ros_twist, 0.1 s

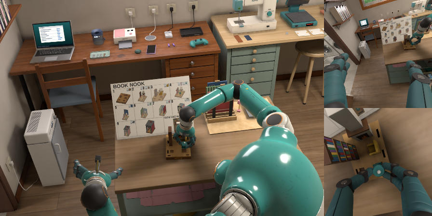R 471 -203 935, 20 -17 -96, -94 -32 -14, 18, tips 0 -18 145, 12 17 147, -12 17 146. L 464 361 1271, 62 -66 -43, -78 -56 -26, 126, tips 0 75 145, 12 -74 147, -12 -74 147. Base. Camera -247 941 2152, 47 -65 -59, -83 -55 -7

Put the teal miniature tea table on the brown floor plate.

right_twist: {linear: {x: 0.003, y: 0.000, z: -0.037}, angular: {x: 0.00, y: 0.00, z: 0.00}}
right_gripper: {position: 0.003}
right_thumb: {thumb_x: 0.000, thumb_y: 0.000, thumb_z: 0.000}
right_index: {index_x: 0.000, index_y: 0.000, index_z: 0.000}
right_middle: {middle_x: 0.000, middle_y: 0.000, middle_z: 0.000}
left_twist: {linear: {x: 0.000, y: 0.000, z: 0.000}, angular: {x: 0.00, y: 0.00, z: 0.00}}
left_gripper: {position: 0.126}
left_thumb: {thumb_x: 0.000, thumb_y: 0.000, thumb_z: 0.000}
left_index: {index_x: 0.000, index_y: 0.000, index_z: 0.000}
left_middle: {middle_x: 0.000, middle_y: 0.000, middle_z: 0.000}
cmd_vel: {linear: {x: 0.000, y: 0.000}, angular: {z: 0.00}}
